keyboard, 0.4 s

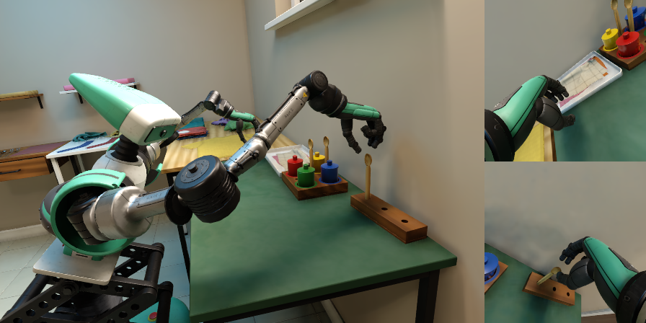R 289 226 706, 24 97 5, 96 -24 16, 24, tips 15 27 124, 24 67 125, 6 66 125, -10 41 66, -21 39 59. L 8 287 1138, 18 98 2, -98 18 -11, 41, tips 14 -19 124, 21 -75 125, 4 -75 126, -13 -75 122, -28 -77 109. Base. Camera 1189, -4 31 95, 99 11 0

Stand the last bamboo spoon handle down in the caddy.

R> d1 f5 s2
